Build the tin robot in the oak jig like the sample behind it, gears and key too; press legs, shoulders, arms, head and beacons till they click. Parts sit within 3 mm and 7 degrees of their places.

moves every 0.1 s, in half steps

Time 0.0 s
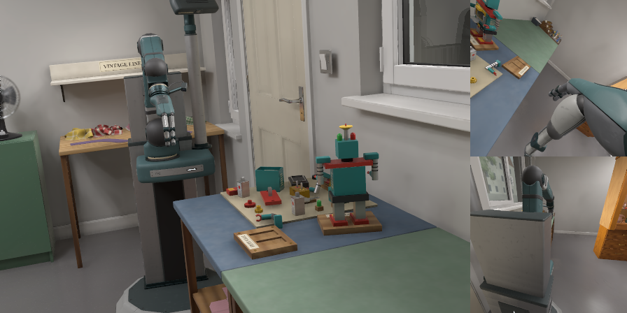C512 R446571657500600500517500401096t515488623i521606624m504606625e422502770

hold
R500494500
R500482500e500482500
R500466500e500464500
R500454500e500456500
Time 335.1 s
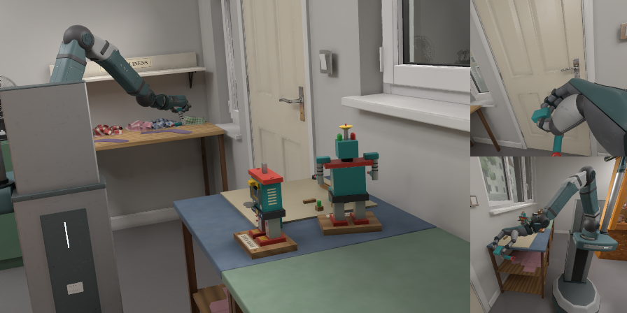C512 R438569817497554584598483514017t515529624i524561626m507562625e371491713

R478466595521494512500
R479464594519494514500
R479466591518494513500
R480466589518494513500
R483472579516496512500
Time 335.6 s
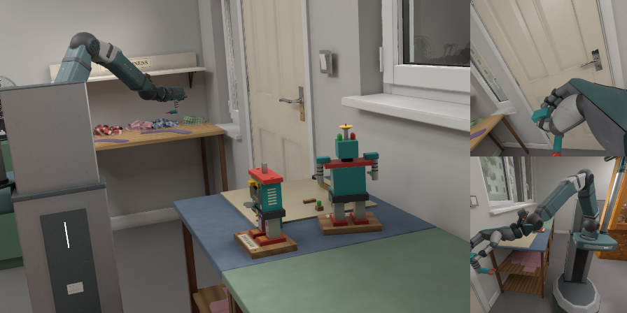C512 R432559843487538592598493517017t515529624i524561626m507562625e373498724

R485478558511496508500
R493486534506498505500
R498494513
hold
hold
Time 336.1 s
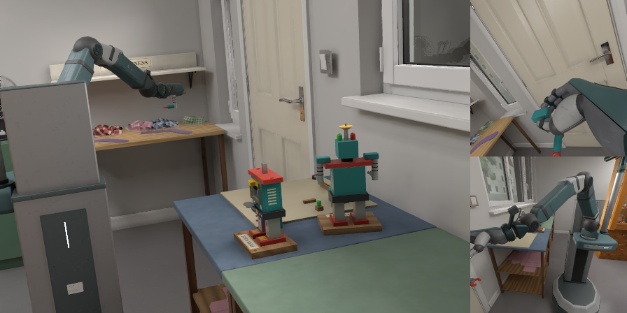C512 R430555852484532593598496518017t515529624i524561626m507562625e373501729

hold
B498500501
B494500500
B490500500
R500498497502500501500 B485500500
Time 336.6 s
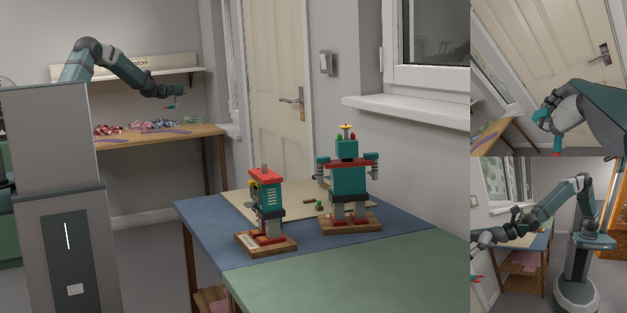C512 R431555849484532593598496518017t515529624i524561626m507562625e374501726

B481500500
B477500499
B473500499
B469500499
B466500500
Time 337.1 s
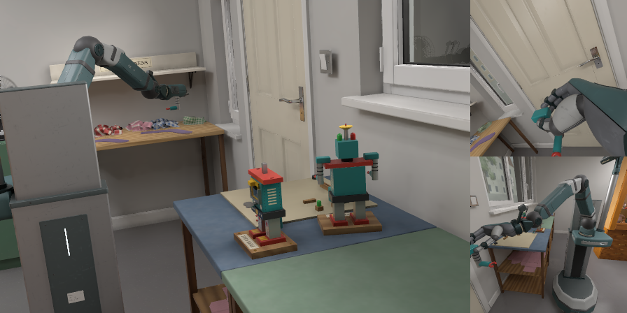C512 R435555835484532593598497518017t515529624i524561626m507562625e378501714

B462500500
B458500499
B454500499
B451500499
B448500499
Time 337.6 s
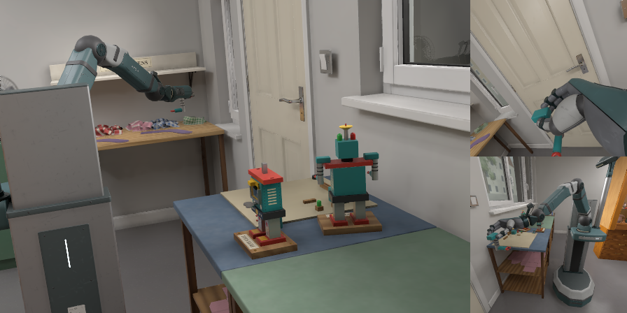C512 R443555812484532593598497518017t515529624i524561626m507562625e385501691

B445500499
B442500499
B440500499
Rt503516495m499494498 B438500499
B435500500
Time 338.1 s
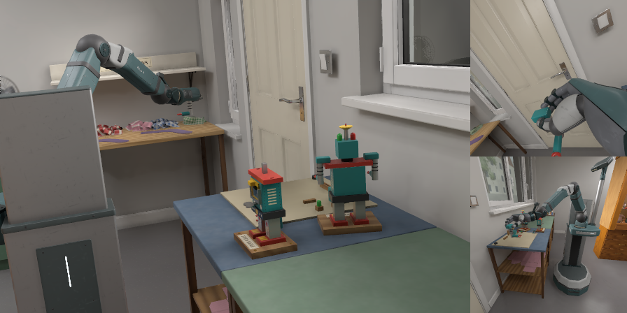C512 R453555780485532594598497517017t515530624i524561626m506562625e395501661

B432500499
B431500499
B430500499
B428500499
B427500499
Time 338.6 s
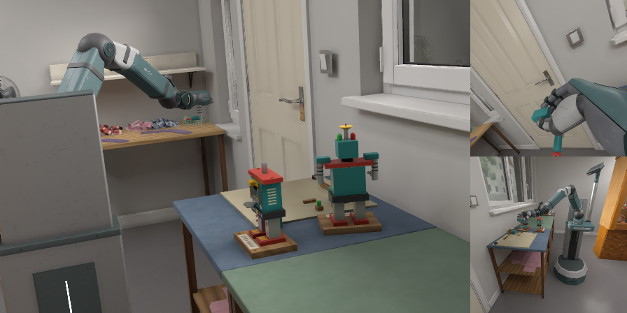C512 R465555743485532594598497517017t516530624i524562626m506562625e407501624

B426500499
B425500499
B425500499
B425500499
B424500499
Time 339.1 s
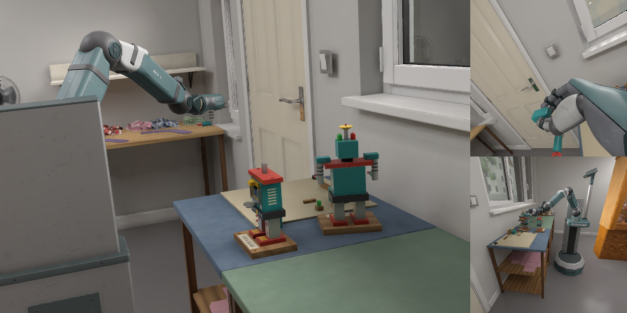C512 R478555704485532594599497517017t516530624i524562626m506562625e419501585

B425500499
B426500499
B427500499
B427500499
B428500499
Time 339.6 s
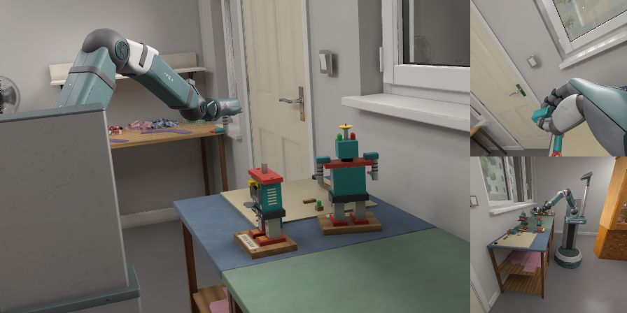C512 R490555665485532594599497516017t516530624i524562626m506562625e431501546

B430500499
B432500499
B434500499
B436500499
B438500499
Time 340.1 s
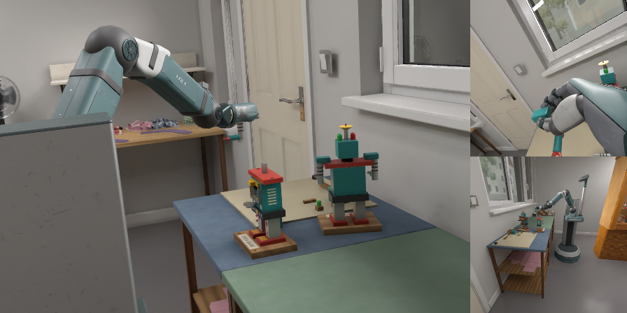C512 R502555629486532594599497516017t516530624i524562626m506562625e442501510

B441500499
B443500499
B446500499
B449500499
Rt501515496i498491497 B453500499
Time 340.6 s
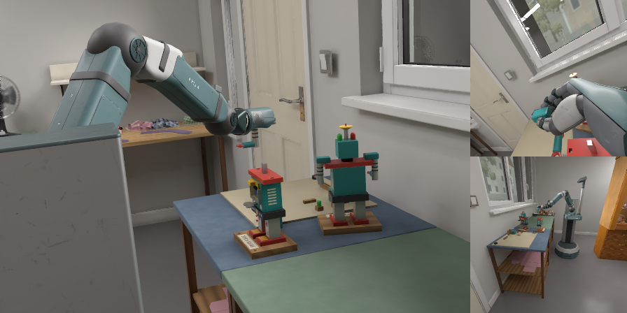C512 R511555600486532594599497516017t516530624i524562626m506562625e451501481

B456500499
B460500500
B463500500
B467500500
Rt502513496i499493497m500495498 B471500499
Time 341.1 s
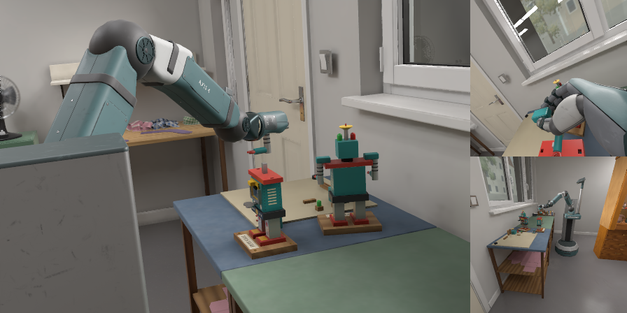C512 R517555581486532594599497516017t515530624i524561625m506562625e457501460

Rt502511497i499494498m500497499 B475500499
B479500500
B483500500
Rm500496499 B487500500
B492500500
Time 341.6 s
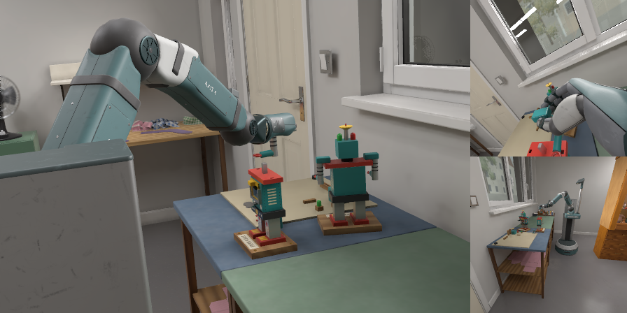C512 R520555571486532594599497515017t515530624i524562625m506562626e460501450

B496500500
hold
hold
R500504500
R498524503502500501500
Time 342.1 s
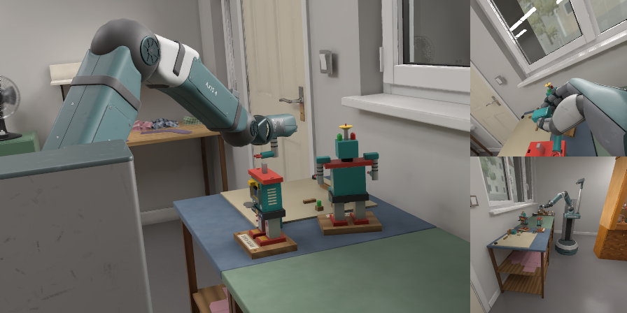C512 R520556571486531594599497515017t515530624i524562625m506562626e460501449

R497544505505500503500
R495548507505500503500
R497540505503500502500
R497522501
hold
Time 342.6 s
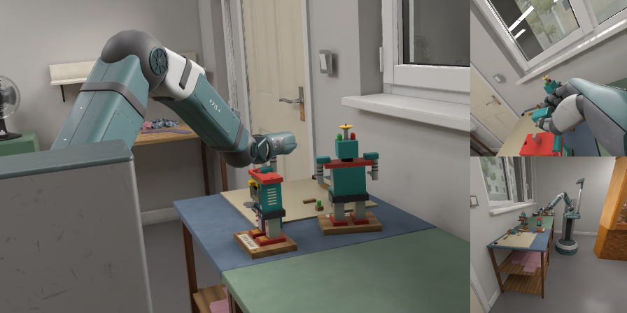C512 R519565572486528595599498515017t515530624i524562625m506562626e462505453

R500500500
hold
hold
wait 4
R502518494499500502500
R502536489496502502500
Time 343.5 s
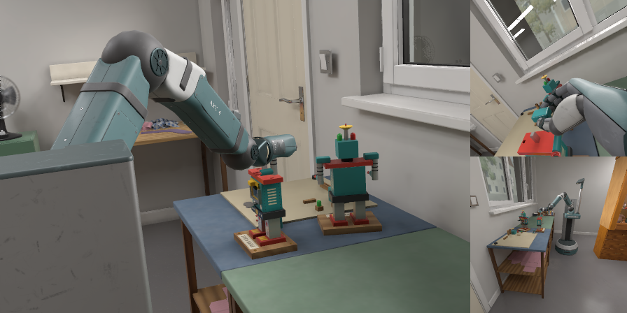C512 R519568571486529595599499515017t515530624i524562625m506562626e463505454

R503544492
R501544498
R500544500
R499542502
R497532505500500500500
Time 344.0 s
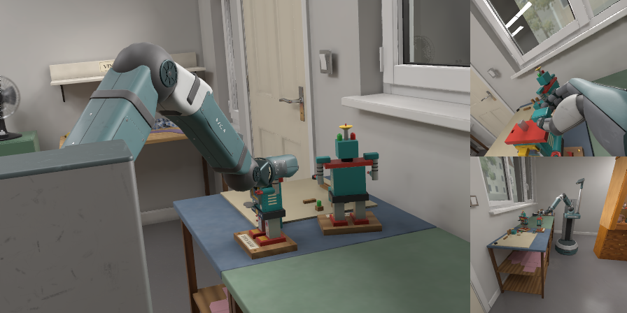C512 R519580571486530594599500515017t515530624i524562625m506562626e465510457

R496522509
R498510506500500500500
R499504502
hold
hold
R500502500
